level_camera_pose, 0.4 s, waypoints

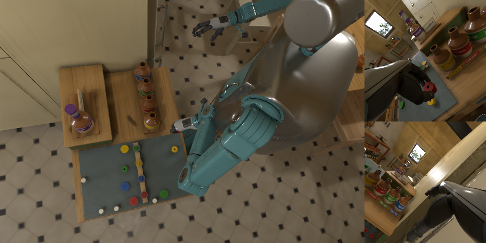R 241 883 721, -47 88 -11, -86 -48 -19, 96, tips 15 -12 123, 21 106 124, 4 106 125. L 146 1036 295, 0 100 -1, 97 0 23, 22, tips 15 -28 124, 24 -66 125, 6 -64 125. Base. Camera 1194, 14 94 30, 99 -15 0
R560721430453588489414452481096t500500500i500500500m500500500 L536759324500600499597500523022t500500500i500500500m500500500 B500500500

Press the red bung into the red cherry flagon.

L527748345500600500600500501008t501481494i499511497m500507497
